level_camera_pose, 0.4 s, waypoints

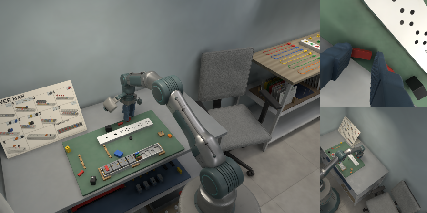R -184 1019 1111, -10 98 -16, -50 -19 -84, 34. Base. Camera 1862, 1 64 77, 100 -1 0
R454755528490598484450481416034 B500500500

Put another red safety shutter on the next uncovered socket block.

R454758528490598483450481416034
